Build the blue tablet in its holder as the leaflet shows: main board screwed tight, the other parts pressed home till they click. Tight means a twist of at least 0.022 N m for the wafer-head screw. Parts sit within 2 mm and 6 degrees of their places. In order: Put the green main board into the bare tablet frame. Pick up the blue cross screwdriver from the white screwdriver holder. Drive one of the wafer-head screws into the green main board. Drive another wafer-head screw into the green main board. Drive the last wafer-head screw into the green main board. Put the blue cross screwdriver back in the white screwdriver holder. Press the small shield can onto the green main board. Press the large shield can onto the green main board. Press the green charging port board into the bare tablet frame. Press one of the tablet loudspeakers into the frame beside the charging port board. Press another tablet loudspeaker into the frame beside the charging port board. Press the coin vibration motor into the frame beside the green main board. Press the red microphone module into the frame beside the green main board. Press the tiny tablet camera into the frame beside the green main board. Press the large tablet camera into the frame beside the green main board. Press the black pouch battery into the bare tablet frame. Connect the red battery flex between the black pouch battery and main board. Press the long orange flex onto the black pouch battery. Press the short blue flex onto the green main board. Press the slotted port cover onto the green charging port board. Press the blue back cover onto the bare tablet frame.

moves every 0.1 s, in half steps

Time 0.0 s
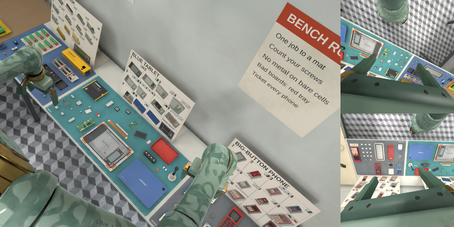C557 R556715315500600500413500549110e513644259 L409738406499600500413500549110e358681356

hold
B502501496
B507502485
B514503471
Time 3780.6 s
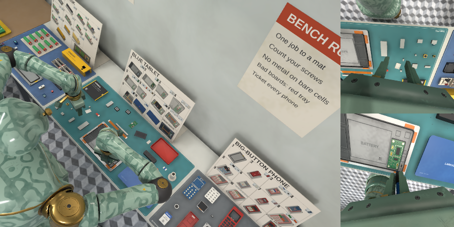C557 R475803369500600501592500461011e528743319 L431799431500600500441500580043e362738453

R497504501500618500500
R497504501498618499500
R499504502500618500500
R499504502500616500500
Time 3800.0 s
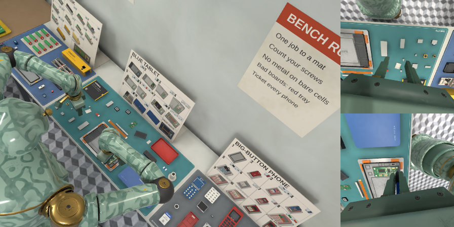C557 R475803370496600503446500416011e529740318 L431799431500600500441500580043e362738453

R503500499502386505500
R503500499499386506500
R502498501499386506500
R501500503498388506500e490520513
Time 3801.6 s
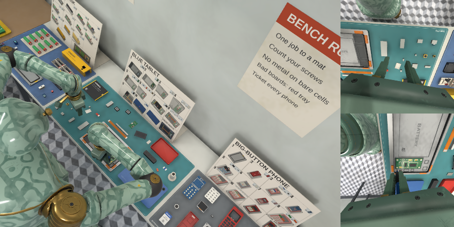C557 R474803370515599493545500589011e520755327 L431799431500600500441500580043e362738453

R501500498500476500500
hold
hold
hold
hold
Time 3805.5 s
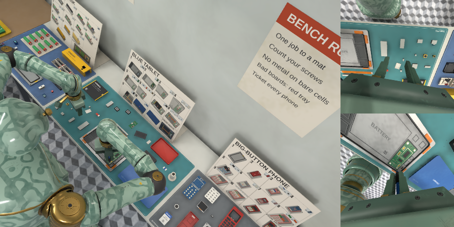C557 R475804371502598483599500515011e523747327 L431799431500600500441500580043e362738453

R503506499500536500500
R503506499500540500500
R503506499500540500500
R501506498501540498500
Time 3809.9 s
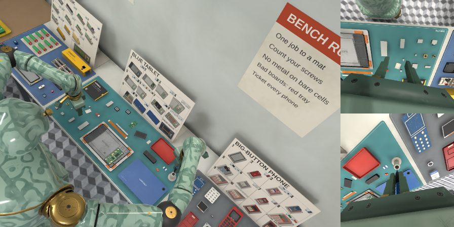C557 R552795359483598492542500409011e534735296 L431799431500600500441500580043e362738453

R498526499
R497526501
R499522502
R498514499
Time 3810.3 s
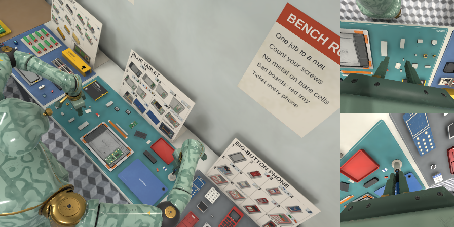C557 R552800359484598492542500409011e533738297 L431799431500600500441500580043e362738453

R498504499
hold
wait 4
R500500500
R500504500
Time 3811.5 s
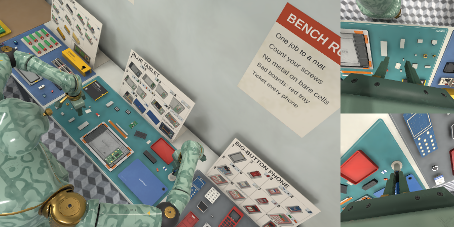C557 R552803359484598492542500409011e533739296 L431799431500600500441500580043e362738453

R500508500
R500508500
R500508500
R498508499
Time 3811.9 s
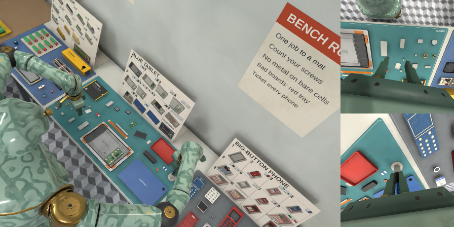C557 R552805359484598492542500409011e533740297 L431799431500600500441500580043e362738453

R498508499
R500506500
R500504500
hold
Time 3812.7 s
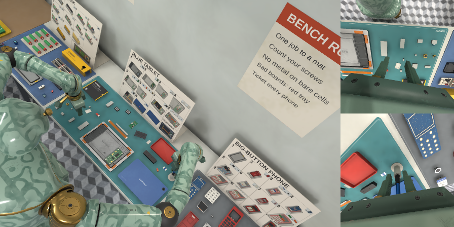C557 R552807359484598492542500409030e532741297 L431799431500600500441500580043e362738453

hold
R500498500502500501516
hold
hold
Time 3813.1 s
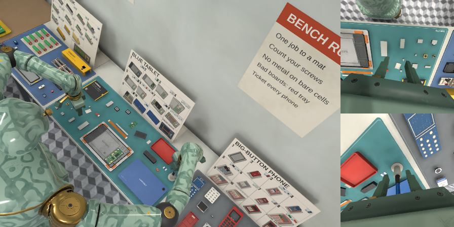C557 R552807359483598493542501409046e533741297 L431799431500600500441500580043e362738453

hold
R494480498507500483500
R483464493512500471500
R451464477511500474500
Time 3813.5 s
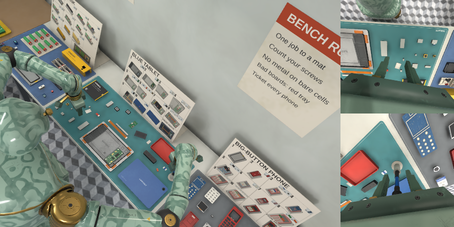C557 R549802358497600499542500409046e533739290 L431799431500600500441500580043e362738453

R424480470505498487500
R422494500502494496500
R436500544500490500478
R451504579499484502500
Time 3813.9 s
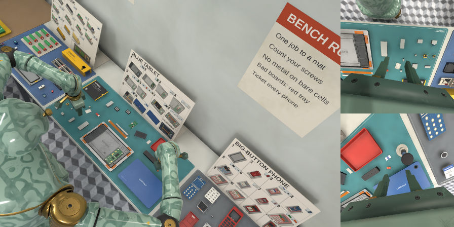C557 R535801361500600500546500411046e533739286 L431799431500600500441500580043e362738453

R461506597499478502500e499508595
R465506603500476500500
R467504603501476498500
R467506603503476499500
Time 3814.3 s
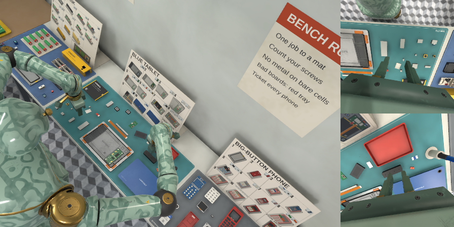C557 R527802382500600499561499421024e531741308 L431799431500600500441500580043e362738453

R467508603502476501500
R469522593502480501500
R474538582501484498500
R484544554501490498500
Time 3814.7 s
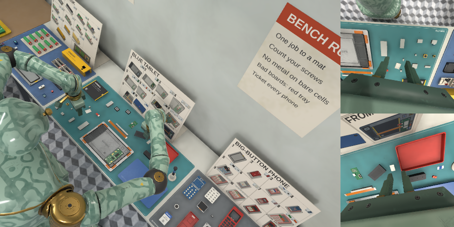C557 R521808401500600499571500430024e523745327 L431799431500600500441500580043e362738453

R490540528
R499524508503498499500
hold
hold
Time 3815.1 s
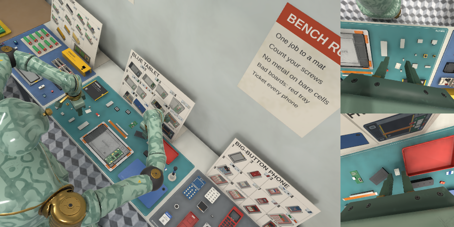C557 R521812403500600500572500431024e520748331 L431799431500600500441500580043e362738453

R500500500
hold
hold
hold
R498504499
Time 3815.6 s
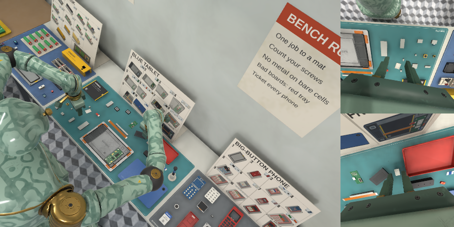C557 R521812403500600500572500431024e520748331 L431799431500600500441500580043e362738453

R498512499
R498522499
R498526499
R500522500
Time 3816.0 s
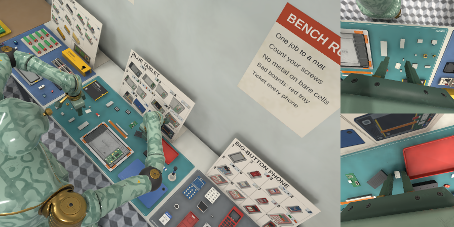C557 R521817403500600500572500431024e519750331 L431799431500600500441500580043e362738453

R500512500
R498506499
hold
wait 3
R498498499
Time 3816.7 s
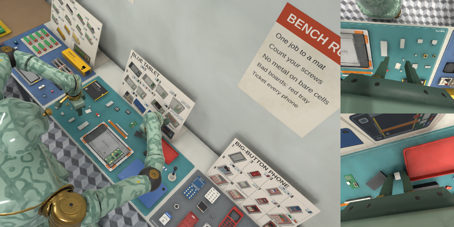C557 R521818403500600500572500431024e519751332 L431799431500600500441500580043e362738453

R498496499500502500486
hold
R501496498500500500500
hold
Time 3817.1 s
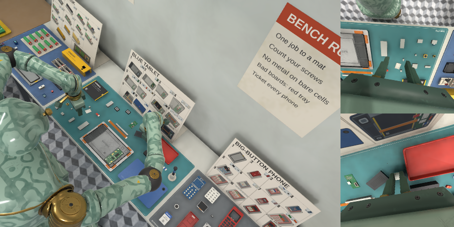C557 R521818403500600500571500430013e519751331 L431799431500600500441500580043e362738453

R500498500
hold
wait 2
R498494499
R496486498
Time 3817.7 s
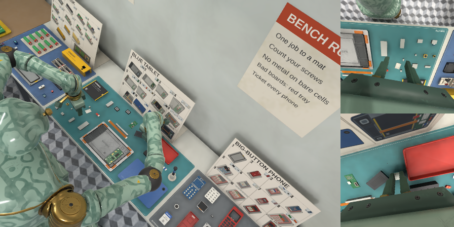C557 R521817403500600500572500430013e519751331 L431799431500600500441500580043e362738453

R492470494
R482456486500506500500
R459456474500532500500
R438468461500562500500
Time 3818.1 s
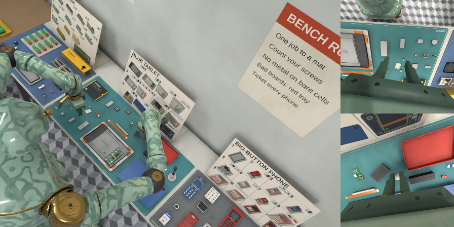C557 R516810401500600501565500424013e522747328 L431799431500600500441500580043e362738453

R428484454499580502500e522474474
R426494454499586502500
R428500454497586501500
R428500454499588502500
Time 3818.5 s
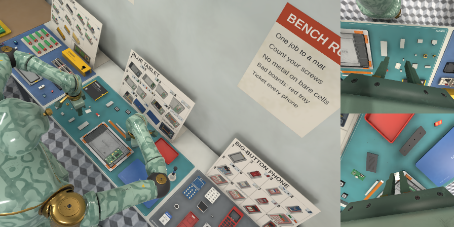C557 R501808391501600501511501401013e526742323 L431799431500600500441500580043e362738453

R428500454499588502500
R428500454499588502500
R426508454499584502500
R429514457499576502500
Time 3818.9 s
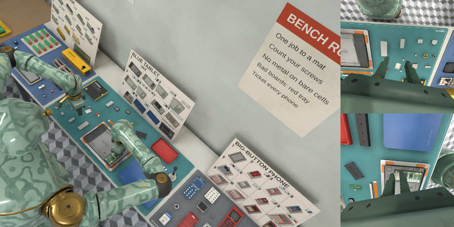C557 R487808382501600501450501413013e527739323 L431799431500600500441500580043e362738453

R447522467499552502500
R469526480499524502500
R487518490
hold
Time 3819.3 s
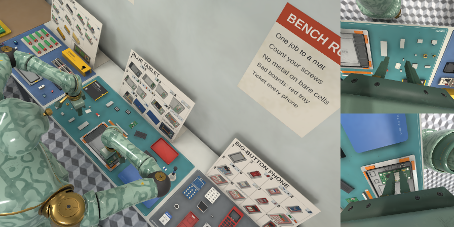C557 R479813377500600500431500427013e526741324 L431799431500600500441500580043e362738453

R498500499500500500500
hold
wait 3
R499500497
R497502497
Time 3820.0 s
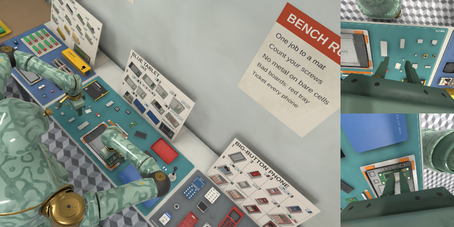C557 R479813377500600500431500427013e526741324 L431799431500600500441500580043e362738453

R497504497
hold
R501504498
R500504500
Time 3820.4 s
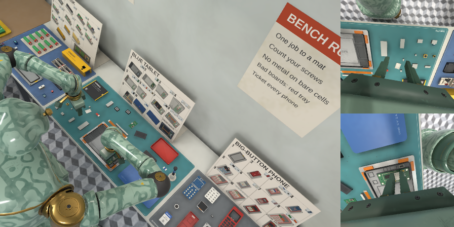C557 R478814377500600500431500427013e526742324 L431799431500600500441500580043e362738453

R500504500
R500504500
hold
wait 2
R501500498
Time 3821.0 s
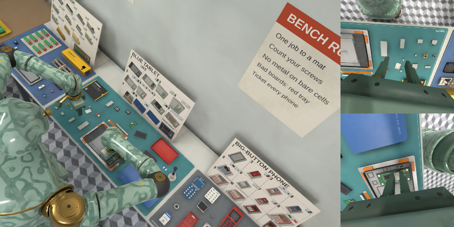C557 R479814377500600500431500427013e526742324 L431799431500600500441500580043e362738453

R501498498500500500514
R498498499500500500506
hold
R500500500
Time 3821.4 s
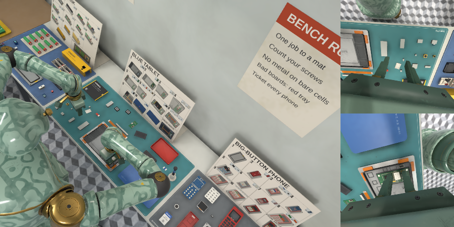C557 R478814377500600500431500427027e526742324 L431799431500600500441500580043e362738453

hold
hold
hold
hold
R498498499
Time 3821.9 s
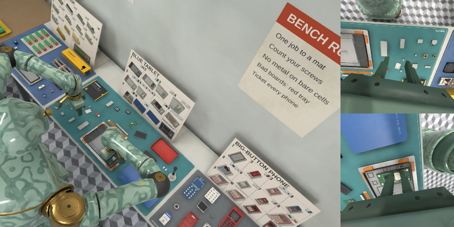C557 R479814377500600500431500428019e526742324 L431799431500600500441500580043e362738453

R498494499
R499490497
R494492493
R487496490
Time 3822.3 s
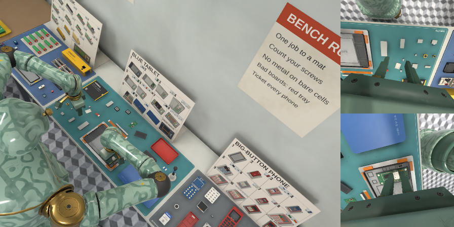C557 R478813376500600500431500427019e526742324 L431799431500600500441500580043e362738453

R485498489
R489500491
R494502493
R497506497
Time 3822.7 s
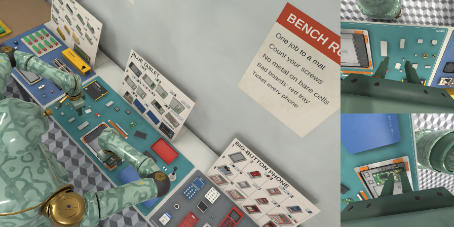C557 R476813374500600500431500427019e526742324 L431799431500600500441500580043e362738453

R498506499
R498506499
hold
hold
hold
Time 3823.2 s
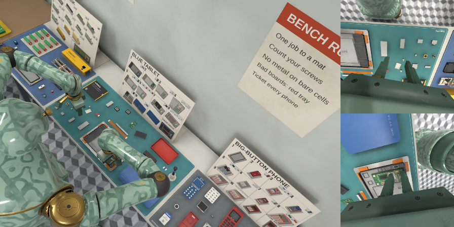C557 R476814374500600501431501428019e526742324 L431799431500600500441500580043e362738453

R500498500 L511508515500502500484
R501490498 L523518532500506500500
R515474491 L533540540500510500500
R531462478 L532556542500514500500
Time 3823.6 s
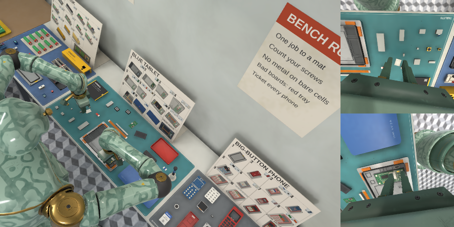C557 R478810373500600500431500428019e527740323 L436806438500600499445500584027e365741453

R558462461 L525552532500510500500
R577468446 L517536522503506499500
R587474439 L509518510
R589476440
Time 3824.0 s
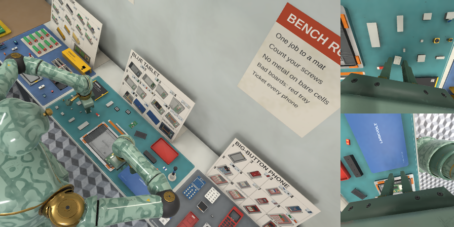C557 R494804362500600501431500427019e533735305 L439812442500600500448500586027e369746452

R589476440 L500500500
R589478440
R588480442
R582482444
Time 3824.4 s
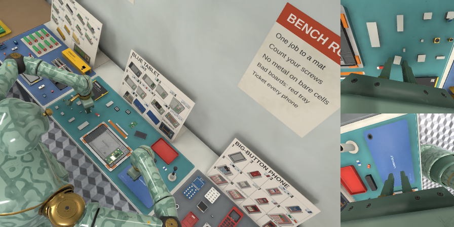C557 R510800351500600501431500427019e534731284 L439812442500600500448500586027e368746452

R564492456
R543502470
R521504485
hold
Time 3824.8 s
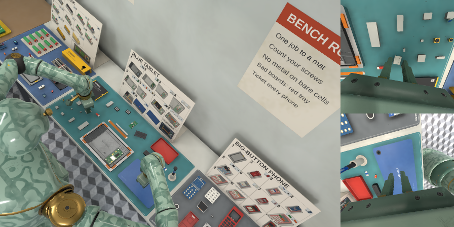C557 R521799345500600500431500427019e532730274 L439812442500600500448500586027e368746452

hold
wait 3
R497500501
hold
hold
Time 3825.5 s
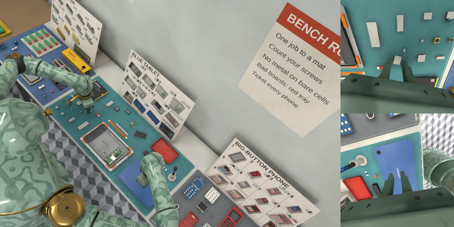C557 R520800345500600500431500427019e532730274 L439812442500600500448500586027e368746452

hold
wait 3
L500510500
L501522503
L499526502
